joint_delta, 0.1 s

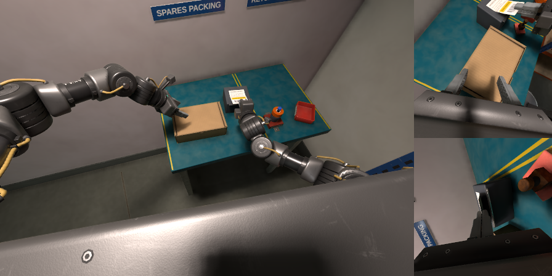R joints 18 27 -53 92 39 -41 -60, 626 -257 102, 92 -10 -39, -39 3 -92, 0. L joints 72 19 -96 77 -41 -4 -108, 608 15 136, 20 -54 -82, -94 -35 0, 66. Torso joints 863. Base. Camera 116 -11 742, 48 -8 -87, -17 -99 0

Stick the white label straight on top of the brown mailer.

R505509504540514473475501 L500500500501500500500500 B500500500
